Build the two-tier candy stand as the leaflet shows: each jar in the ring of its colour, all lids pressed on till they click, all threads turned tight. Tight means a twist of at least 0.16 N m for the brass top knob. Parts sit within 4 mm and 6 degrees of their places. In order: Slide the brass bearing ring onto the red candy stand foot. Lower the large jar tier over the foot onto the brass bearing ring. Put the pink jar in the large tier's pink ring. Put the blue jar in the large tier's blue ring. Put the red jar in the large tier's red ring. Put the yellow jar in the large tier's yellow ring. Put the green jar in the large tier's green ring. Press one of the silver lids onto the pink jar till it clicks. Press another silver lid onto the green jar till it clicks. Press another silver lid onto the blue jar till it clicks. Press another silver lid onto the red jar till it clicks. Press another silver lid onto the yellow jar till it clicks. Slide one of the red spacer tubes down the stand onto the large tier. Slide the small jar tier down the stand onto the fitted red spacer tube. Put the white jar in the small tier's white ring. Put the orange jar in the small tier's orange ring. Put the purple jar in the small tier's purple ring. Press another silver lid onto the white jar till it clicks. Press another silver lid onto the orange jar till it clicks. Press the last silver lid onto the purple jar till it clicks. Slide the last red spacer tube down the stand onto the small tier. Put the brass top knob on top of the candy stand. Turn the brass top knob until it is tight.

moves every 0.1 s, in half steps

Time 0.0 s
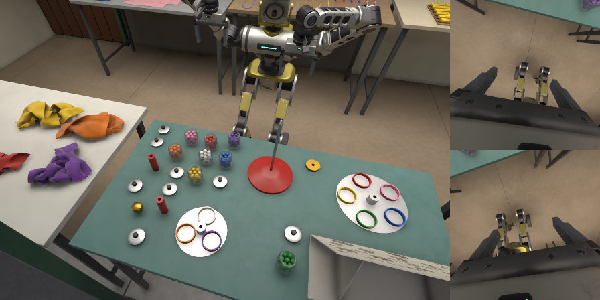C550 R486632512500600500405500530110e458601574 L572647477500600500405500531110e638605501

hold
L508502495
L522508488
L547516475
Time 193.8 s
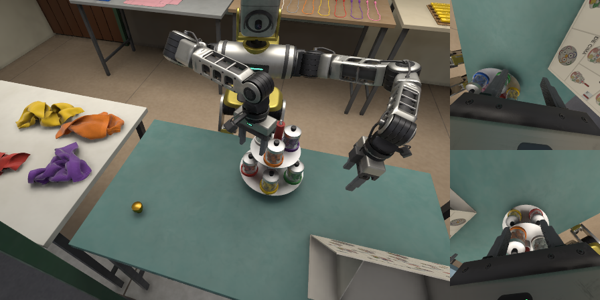C550 R519646373500600500424500565061e468592424 L593662357483599504480501402068e637614418

R448528455500538500500
R448528455500538500500
R447528457500536500500
R448528460500536500500
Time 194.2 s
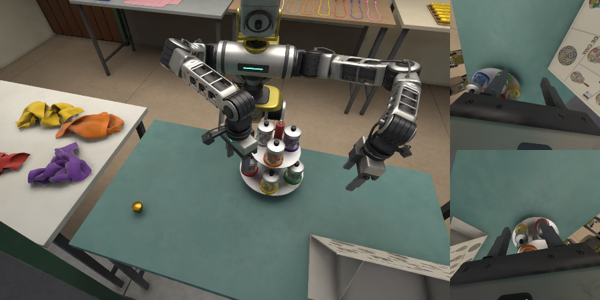C550 R508652364501600500445500583061e465597422 L593662357483599504480501402068e637614418

R445528460499538502500
R443528464499538502500
R440528467500538500500
R440530471500536500500
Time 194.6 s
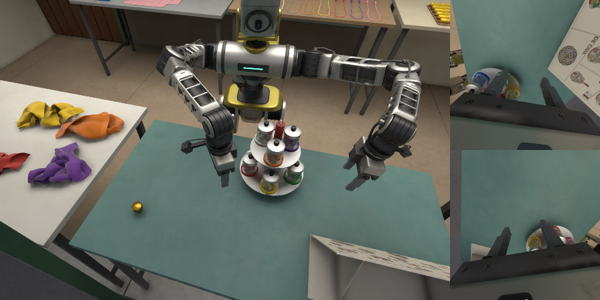C550 R495658356500600500471500596061e462601420 L593662357483599504480501402068e637614418

R438530475499536502500
R436530478499538502500
R436530481498538499500
R436530485498538499500e475510503
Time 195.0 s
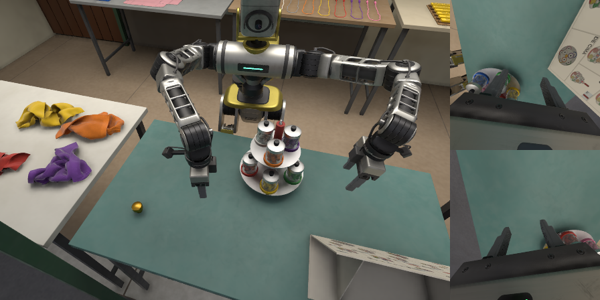C550 R482665352501600499498501600061e457606420 L593662357483599504480501402068e637614418

R433528490500536500500
R433526493500536500500
R431528496500538500500e462522504
R432530502500538500500e458520506
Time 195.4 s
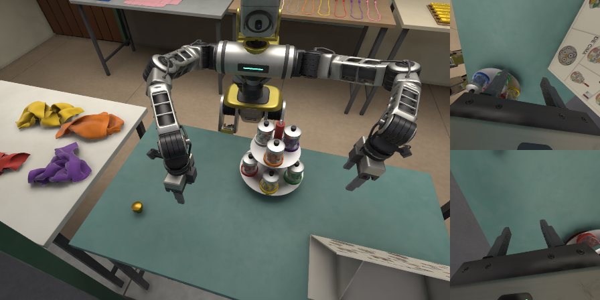C550 R467671351501600500527500596061e450609421 L593662357483599504480501402068e637614418

R433528505500538500500
R433528505499536502500
R432528506501536503500
R432528506500538500500e463526510
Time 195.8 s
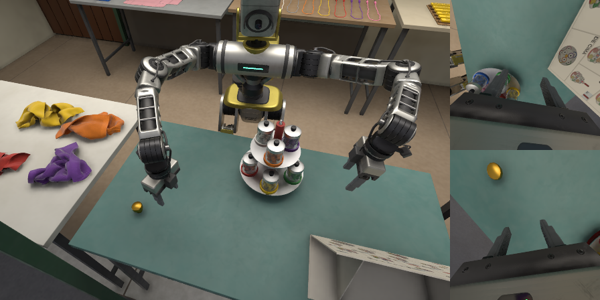C550 R452677352500600500552501585061e442612423 L593662357483599504480501402068e637614418

R432528506500538500500
R432528506500538500500
R433528505500538500500
R435530506500536500500
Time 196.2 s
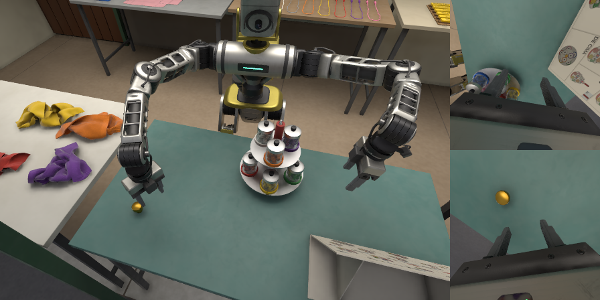C550 R438683354500600500574500567061e436617425 L593662357483599504480501402068e637614418

R434534508500536500500
R435536506500538500500
R439538506500538500500
R450538504499534502500
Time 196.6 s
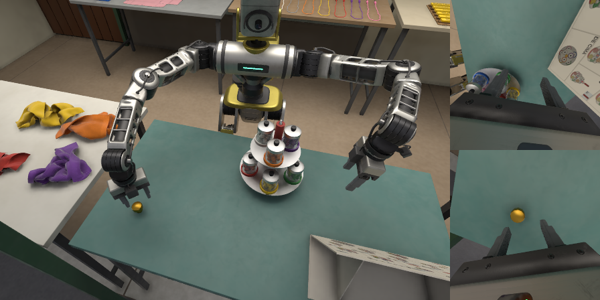C550 R424691355500600500590500544061e433623426 L593662357483599504480501402068e637614418

R460536503499528502500
R476530501502520501500
R488522500500512500500
R498512499500506500500
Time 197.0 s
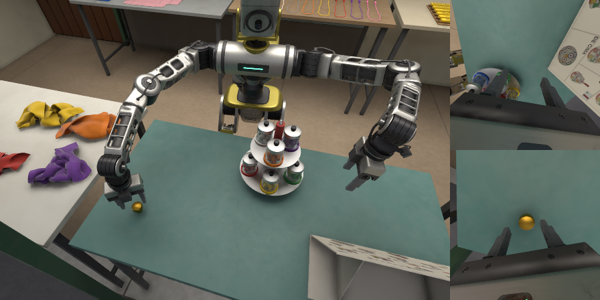C550 R420697356500600500595500532061e434628425 L593662357483599504480501402068e637614418

hold
hold
hold
R500498500
hold
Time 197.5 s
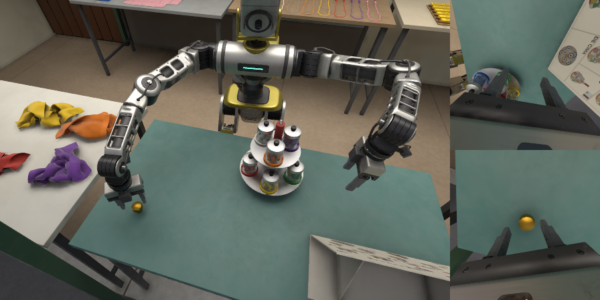C550 R420697356500600500595500532061e434628425 L593662357483599504480501402068e637614418

hold
R500502500
R503510502
R507520504
R504530505
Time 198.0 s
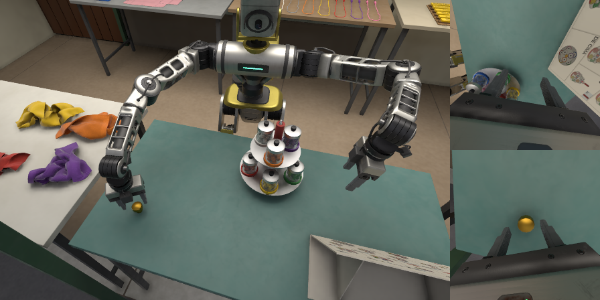C550 R420699356500600500595500532061e433629425 L593662357483599504480501402068e637614418

R502534504
R502530501
R502520501
R500508500
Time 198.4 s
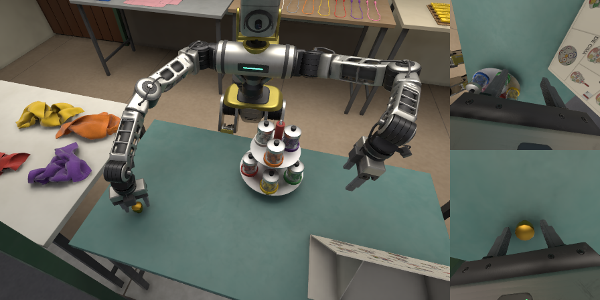C550 R421705357500600500595500532061e433632425 L593662357483599504480501402068e637614418

R500502500
hold
R500500500500500500470
R500500500
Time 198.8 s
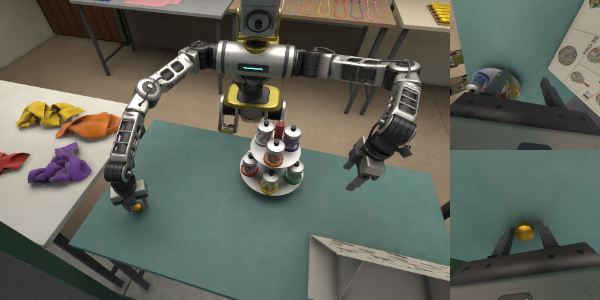C550 R421706357500600500595500532037e433632425 L593662357483599504480501402068e637614418

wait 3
R500500500500500500491
hold
hold
R504484500500496500500
R511464502500490500500
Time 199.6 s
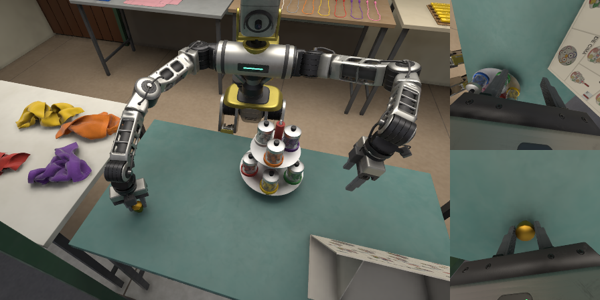C550 R421704357500600500594500534036e433631425 L593662357483599504480501402068e637614418

R526438507500480500500
R542424515501472498500
R556416519501466498500
R563416521500464500500
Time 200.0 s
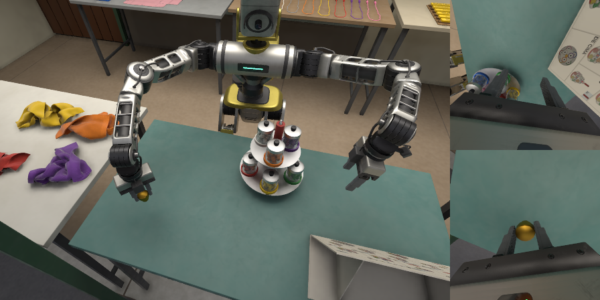C550 R431688360500600500585500553036e429619430 L593662357483599504480501402068e637614418

R565418520500462500500
R565418520500462500500
R568420520501462498500
R567420521501464498500
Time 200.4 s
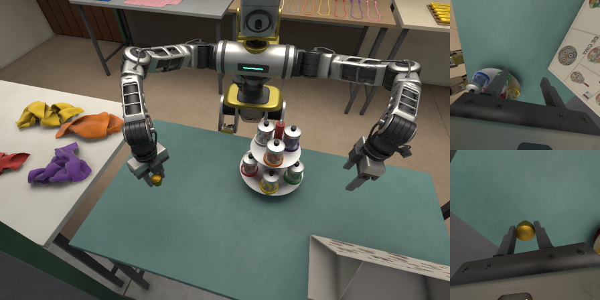C550 R445670364500600500566500575036e428609434 L593662357483599504480501402068e637614418

R567420521501464498500
R567418521500462500500
R567420521500462500500
R567420521500464500500
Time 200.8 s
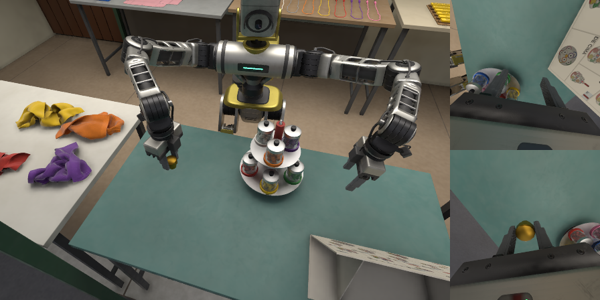C550 R460653369500600499543501590036e431600435 L593662357483599504480501402068e637614418

R567422521501464498500
R570424521501462498500
R576430522500462500500
R581436525500464500500
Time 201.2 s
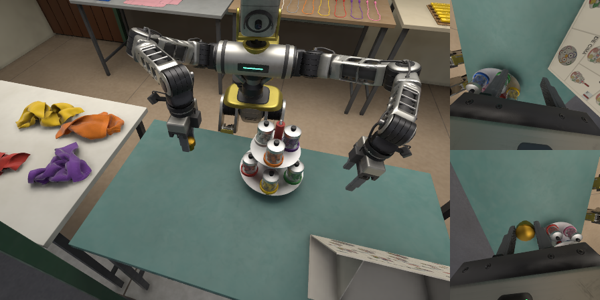C550 R475637373500600499516501599036e438594435 L593662357483599504480501402068e637614418

R586446529502464501500e545468496
R589454528500462500500
R595462530500462500500
R597470531500464500500
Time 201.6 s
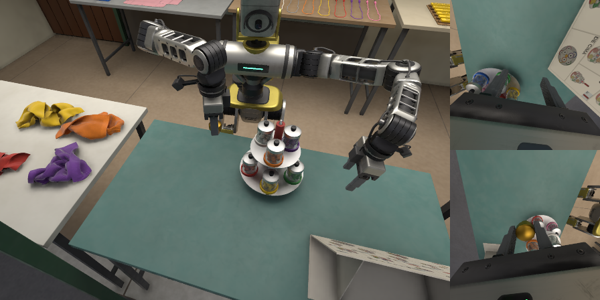C550 R495628380500600500489500599036e448588433 L593662357483599504480501402068e637614418

R599482530501464498500
R601490531501462498500
R601496531500462500500e563490490
R601498531500464500500
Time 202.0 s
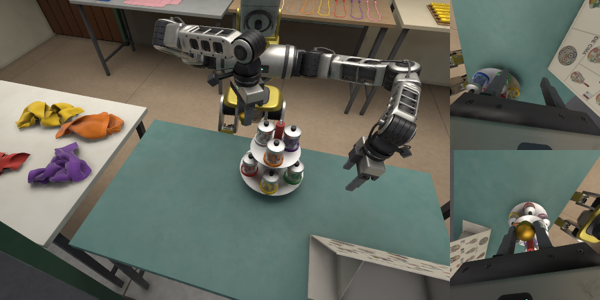C550 R517626386500600500462500592036e460586430 L593662357483599504480501402068e637614418

R601500531500464500500
R598502532501464498500
R591504529499466497500
R578506526498472499500
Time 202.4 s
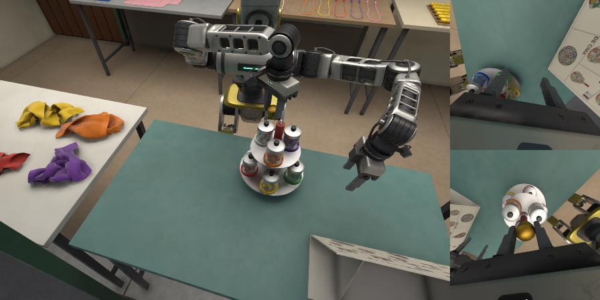C550 R538626392500600500439500579036e475586428 L593662357483599504480501402068e637614418

R556510517500480500500
R534510510500486500500
R514506504
R503502502
